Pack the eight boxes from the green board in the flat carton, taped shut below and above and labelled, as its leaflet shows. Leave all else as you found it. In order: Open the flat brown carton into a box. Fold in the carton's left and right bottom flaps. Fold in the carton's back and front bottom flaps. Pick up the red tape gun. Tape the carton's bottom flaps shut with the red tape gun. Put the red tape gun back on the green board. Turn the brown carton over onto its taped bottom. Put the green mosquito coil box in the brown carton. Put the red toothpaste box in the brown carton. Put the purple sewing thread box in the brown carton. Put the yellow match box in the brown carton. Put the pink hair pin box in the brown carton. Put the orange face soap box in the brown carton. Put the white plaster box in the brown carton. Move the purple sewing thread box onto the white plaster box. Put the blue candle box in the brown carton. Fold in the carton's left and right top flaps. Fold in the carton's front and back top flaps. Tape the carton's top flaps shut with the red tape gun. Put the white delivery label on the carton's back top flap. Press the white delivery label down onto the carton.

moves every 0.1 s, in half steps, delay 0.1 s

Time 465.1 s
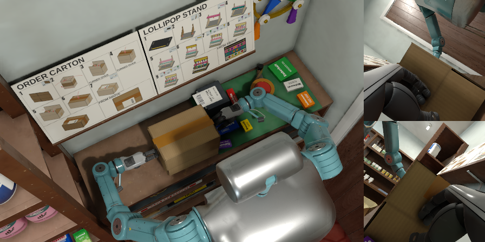C565 R517890424441570460431430480027t516524624i521568625m504564624e608851403 L449890392557569544430569483027t515476625i521431626m504436623e435850313

R488462492454502490500m499510503 L499464497462502469500m500489503
R487470491446502488500m500511503e487494509 L497470496456500464500
R486478488439504487500t500498500i500504500m500513502e484502501 L498478495450498461500t500501500i500499500m499488503
R487482486436506485500m500513502e487514486 L497484492448496460500t500502499i500498499m499487502
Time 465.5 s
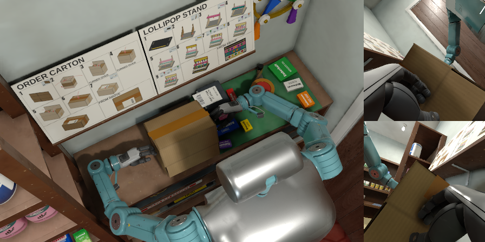C565 R516883422444557440426433505029t516524624i521569625m504567625e606850405 L448883390572564525446575462029t515476625i521430626m504433625e434847317

R488484483435508483500i500504500m500513501e496520478 L498488490448494458500t500501500i500499500
R489484481435510483500t500497500i500506501m500513501e506524474 L500490487446492457500t500503500i500496500m500486501
R489486481435512483500m500512501e515524470 L501492485446492457500i500497500
R490488479434514480500t500495500i500508501m500514501e524524465 L500492482445490458500t500505500i500495500m500485501
